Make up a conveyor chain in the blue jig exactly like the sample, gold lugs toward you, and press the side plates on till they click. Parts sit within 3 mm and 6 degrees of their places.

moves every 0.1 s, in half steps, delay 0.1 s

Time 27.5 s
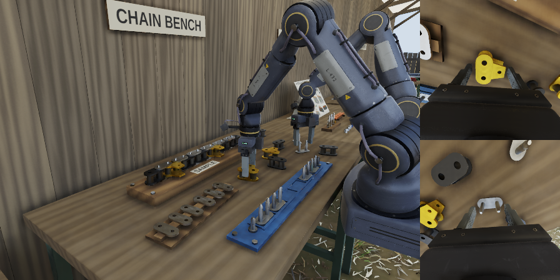C517 R601597533500600500593500537066e652481515 L534601468500600500538500592081e559486418

R503520499502500501460 L501518498500500500460
R503510499502500501460 L501510498500500500460
R501504498500500500460 L501504498500500500460
L501500498500500500460
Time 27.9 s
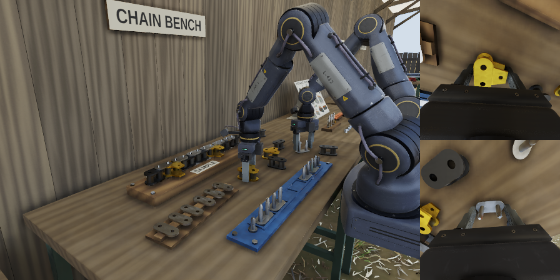C517 R601602533500600500593500537066e649483517 L533604468500600500538500592066e558488420

L501498498500500500490
R501498498500500500460 L501498498500500500490
R501498498500500500490 L501498498500500500490
R501498498500500500490
R500480496500498500490 L502482496498508499500
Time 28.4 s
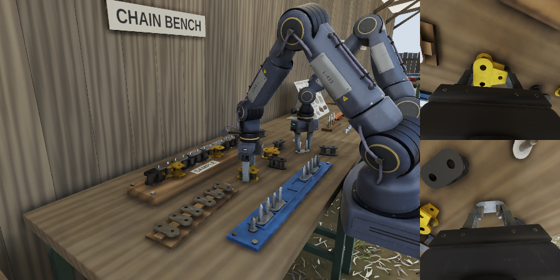C517 R601602533500600500593500537048e649483517 L533604468500600500539500592064e558488420

R499448488500494500500 L502454490499522497500
R490422469499490502500 L504428476500540496500
R479414438498486499500 L508418451498554495500
R469428412496484498500 L510428432497564492500
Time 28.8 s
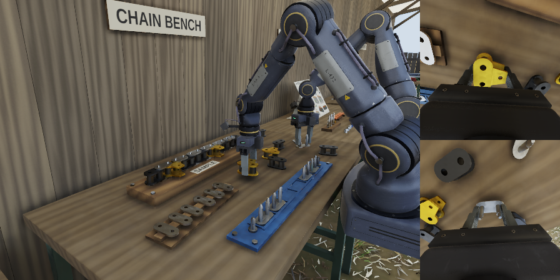C517 R600595531500600500592500540048e654479513 L534599467501600499548500588064e559485414

R464448394496482498500e502490481 L511446422497568492500
R461470385496482498500 L512466418498568490500
R459486384496480500500 L513478416500568491500
R457494380496480500500 L511486415500568491500
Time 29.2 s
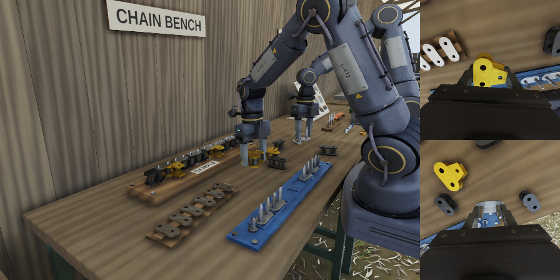C517 R592581509501600498585500552048e655477508 L536585451506600496586497551064e562480398

R458498377496478500500 L512490413500568489500
R458498381496478500500 L513494416500568489500
R458498381494480499500 L515496412503568488500
R458498381496480500500 L515496412503566488500
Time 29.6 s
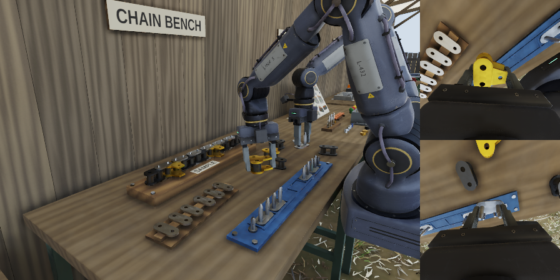C517 R584581487502600495577501563048e644477504 L538583435510599493599490510064e567478385

R460498382495480502500 L513496412503562488500
R460502382495482502500 L513498416504558491500
R460508386496484500500 L512498422504550491500
R467526407497488501500 L510504437503538493500
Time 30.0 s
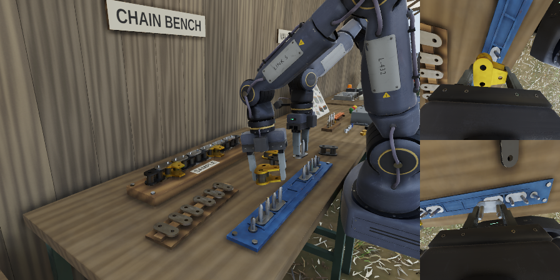C517 R574581459503600492566504575048e630480496 L540583414515598489590482460064e574476376

R480548441497492501500 L508512458502526495500
R491558470497494501500 L506514476500516496500
R498554490
R503536499e478516501 L503500499500502500500
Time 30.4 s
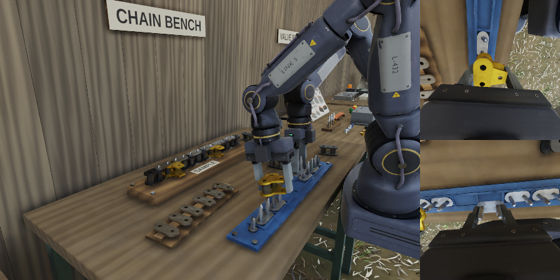C517 R569590444504600491561505579048e617485488 L542586404517598488578479441064e576475374

R504514502
hold
R502498501
hold
hold
